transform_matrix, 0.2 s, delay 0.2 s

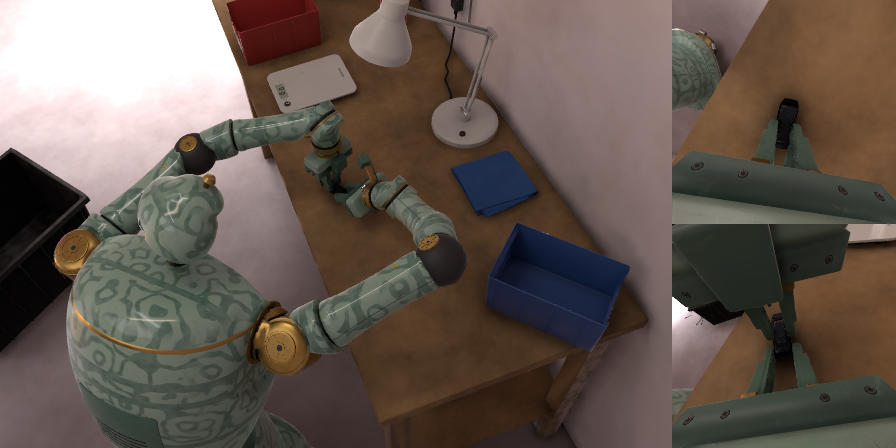R 612 -126 822, 25 77 -59, 95 -30 0, 24. L 623 -90 834, -1 -1 -100, 95 -32 -1, 19. Camera -219 -623 2053, 49 31 -81, 43 -90 -9
right matrix: 0.177 0.953 0.246 0.612 0.566 -0.303 0.767 -0.126 0.805 0.003 -0.593 0.822; gripper: 0.024
left matrix: 0.318 0.948 -0.008 0.623 0.948 -0.318 -0.008 -0.090 -0.010 -0.005 -1.000 0.834; gripper: 0.019

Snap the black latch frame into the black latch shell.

right matrix: 0.177 0.953 0.246 0.611 0.568 -0.303 0.766 -0.126 0.804 0.004 -0.595 0.821; gripper: 0.018
left matrix: 0.317 0.948 -0.004 0.623 0.948 -0.317 -0.002 -0.090 -0.003 -0.003 -1.000 0.834; gripper: 0.029
